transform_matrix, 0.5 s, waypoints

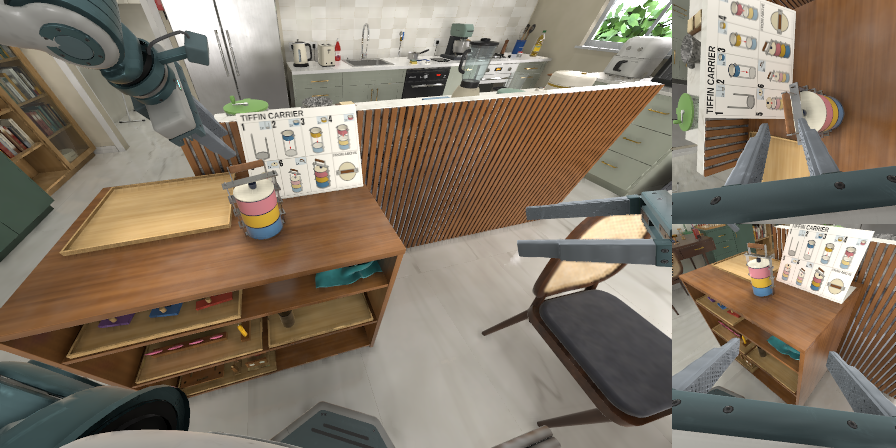R 465 -239 253, 31 78 -54, 88 -46 -16, 128. L 527 354 314, 63 7 -77, -62 -55 -56, 42. Base. Camera 134 18 516, 70 16 -69, 23 -97 0
right matrix: 0.369 0.876 0.312 0.465 0.424 -0.457 0.782 -0.239 0.827 -0.156 -0.540 0.253; gripper: 0.128
left matrix: 0.462 -0.623 0.631 0.527 -0.835 -0.546 0.072 0.354 0.299 -0.560 -0.772 0.314; gripper: 0.042
base: 0.000 0.000 0.000

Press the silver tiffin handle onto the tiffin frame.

done
